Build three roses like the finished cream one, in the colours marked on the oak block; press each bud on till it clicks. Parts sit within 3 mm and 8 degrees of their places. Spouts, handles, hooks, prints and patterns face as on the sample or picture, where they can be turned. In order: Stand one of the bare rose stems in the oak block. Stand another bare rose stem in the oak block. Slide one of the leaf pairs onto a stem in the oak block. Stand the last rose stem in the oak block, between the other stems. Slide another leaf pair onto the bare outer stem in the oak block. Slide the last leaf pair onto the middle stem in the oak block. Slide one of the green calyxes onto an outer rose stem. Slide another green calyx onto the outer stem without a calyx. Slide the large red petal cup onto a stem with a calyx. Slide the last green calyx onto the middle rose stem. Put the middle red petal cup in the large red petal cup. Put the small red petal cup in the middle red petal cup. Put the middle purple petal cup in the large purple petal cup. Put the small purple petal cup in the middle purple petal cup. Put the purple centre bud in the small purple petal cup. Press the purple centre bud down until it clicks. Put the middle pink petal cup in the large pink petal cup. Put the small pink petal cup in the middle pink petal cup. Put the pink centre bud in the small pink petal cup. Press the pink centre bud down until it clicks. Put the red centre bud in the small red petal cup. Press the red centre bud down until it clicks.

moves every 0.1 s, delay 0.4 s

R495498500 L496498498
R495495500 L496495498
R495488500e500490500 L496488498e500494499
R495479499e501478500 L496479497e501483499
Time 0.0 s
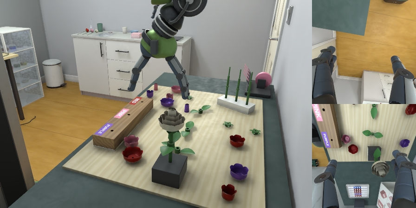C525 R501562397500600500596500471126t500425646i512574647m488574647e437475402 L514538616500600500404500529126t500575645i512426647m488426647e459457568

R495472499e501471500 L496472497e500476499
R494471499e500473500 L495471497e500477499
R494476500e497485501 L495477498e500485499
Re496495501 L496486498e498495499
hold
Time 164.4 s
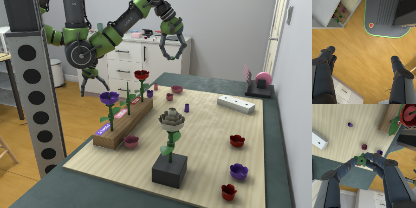C525 R513564500501600500400501493019t500475645i512510647m488510647e429556471 L412638582514599505406515469126t500575645i512426647m488426647e348540561

R485507514501494501500
hold
hold
hold
hold
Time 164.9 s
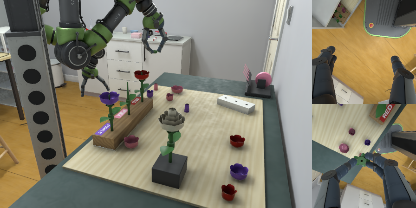C525 R497562516501600499403501474019t500475645i512510647m488510647e425555466 L412638582514599505406515469126t500575645i512426647m488426647e348540561

hold
hold
R501500500
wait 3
B500500499
B500500491
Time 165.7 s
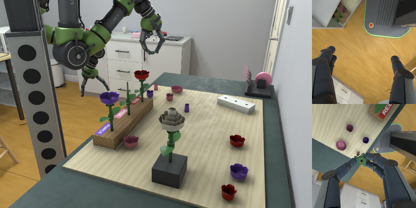C525 R495564518500600500404500471019t500475645i512510647m488510647e424555465 L412638582514599505406515469126t500575645i512426647m488426647e348540561

B500500475
B500500458
R500500499 B500500445
B500500437
B500500434
B500500437
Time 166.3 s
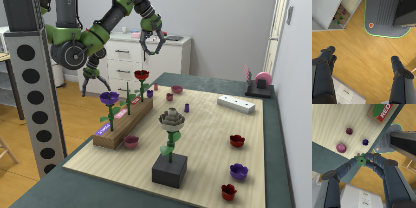C525 R495564513500600500403500476019t500475645i512510647m488510647e423555464 L415638581515599504405515473126t500575645i512426647m488426647e350540563

B500500446
B500500459
B500500475
B499498491
B495488499
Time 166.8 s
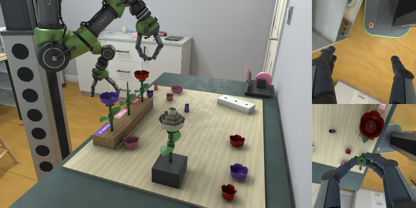C525 R491564491500600500400500499019t500475645i512510647m488510647e410555459 L429638575515599501401515496126t500575645i512426647m488426647e361540572

B490474501
B485460500
B481452500
B479448500
B480450500
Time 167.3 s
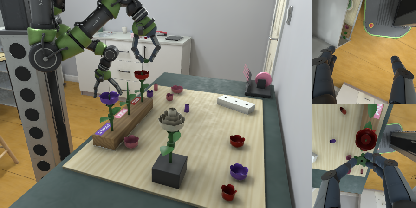C525 R488564483500600500400500505019t500475645i512510647m488510647e404555457 L432638571515599499401515502126t500575645i512426647m488426647e365540573

B484458499
B489470499
R503500506499500500500 B494486500
hold
hold
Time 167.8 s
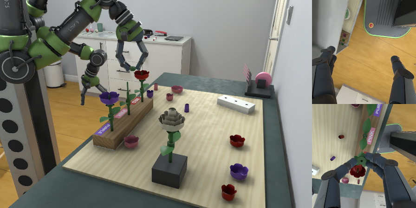C525 R477564455500600501400500505019t500475645i512510647m488510647e394555432 L420637543515599501401515502126t500575645i512426647m488426647e355540549

hold
hold
hold
hold
hold
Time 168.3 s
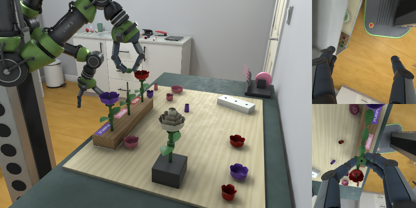C525 R475564452500600500400500505019t500475645i512510647m488510647e391555424 L419638539515599500401515502126t500575645i512426647m488426647e351540540

hold
hold
hold
hold
hold
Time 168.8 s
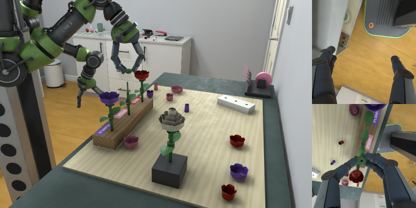C525 R475564450500600500400500505019t500475645i512510647m488510647e390555424 L418638538515599500401515502126t500575645i512426647m488426647e351540541

hold
hold
hold
R499503498
R498506495
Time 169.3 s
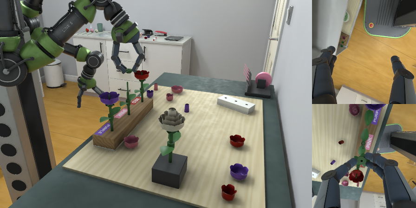C525 R475564451500600500400500505019t500475645i512510647m488510647e390555424 L419638539515599500401515502126t500575645i512426647m488426647e351540541

R497511489
R496513486
R497513487
R497512492
R499510497m500493497
R499510499
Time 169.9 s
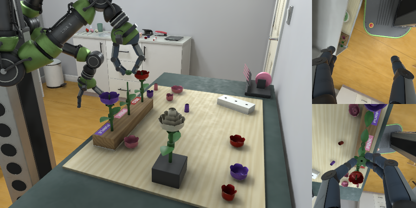C525 R475565449500600500400500505019t500475645i512510647m488510647e388555424 L419638539515599500401515502126t500575645i512426647m488426647e351540541

R500511500
R500513500
R500517500
R500521500
R500521500
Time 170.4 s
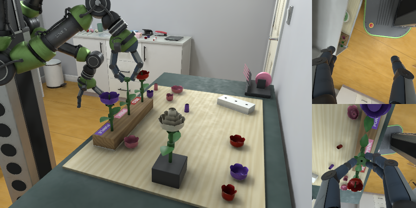C525 R474570446500600500400500505018t500475645i512510647m488510647e383554423 L419638539515599500401515502126t500575645i512426647m488426647e351540541

R500517500
R499511500
hold
hold
R500500500
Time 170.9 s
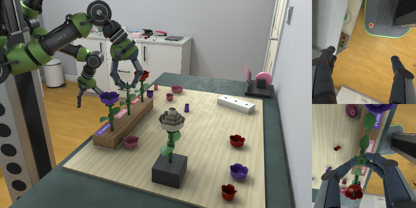C525 R474577446500600500400500505018t500475645i512510647m488510647e380553422 L419638539515599500401515502126t500575645i512426647m488426647e351540541

hold
hold
R502500500t500504499i500497499m500497499
R504501500t500499500i500499500m500499500
R504502500t500499500i500502500m500502500
R502502500i500501500m500501500
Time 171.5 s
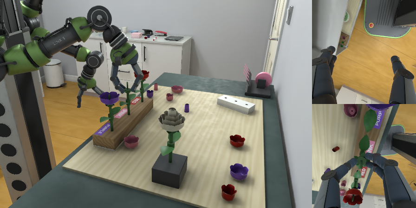C525 R474580446500600500400500505018t500475645i512510647m488510647e379553421 L419638539515599500401515502126t500575645i512426647m488426647e351540541

R500502500t500499500i500502500m500502500
R499502500t500497500i500503500m500503500
R498501500t500488500i500519499m500519499
R497498500t500492500i500522498m500522499
R498493500t500497500i500520498m500520498
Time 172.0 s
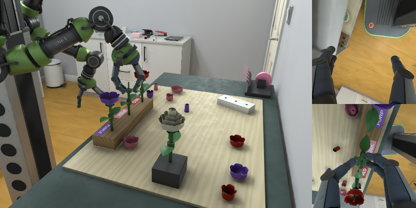C525 R475580446500600500400500505022t500473646i512512647m488512647e380553422 L419638539515599500401515502126t500575645i512426647m488426647e351540541

R499487501t500499500i500509500m500509500
R503478506t500492500i500509501m500509501
R507471513t500491500i500507501m500508501
R517468526t500494500m500506500
R525471538
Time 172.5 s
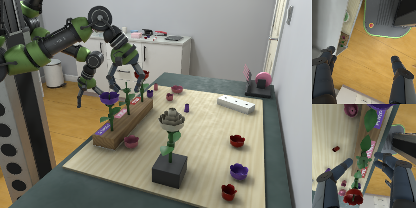C525 R474580446500600500400500505052t500465646i512534646m488533646e379553421 L419638539515599500401515502126t500575645i512426647m488426647e351540541

R532479549
R535486556
R536492559
R537496560
R537500560
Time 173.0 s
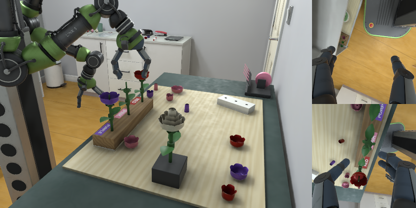C525 R480569455500600500400500505068t500457646i512541647m488542647e391555424 L418638539515599500401515502126t500575645i512426647m488426647e351540541

R537504559
R536507558500499500500
R536509558
R536512558
R536515557501499499500
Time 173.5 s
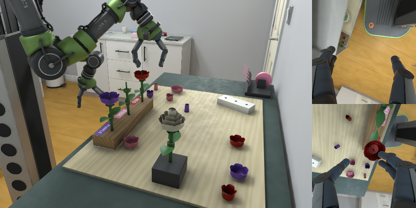C525 R495567479500600500400500505068t500457646i512541647m488542646e414554437 L419638539515599500401515502126t500575645i512426647m488426647e351540541

R536518556
R535521555501499499500
R534526554
R531532551501499499500
R527541543
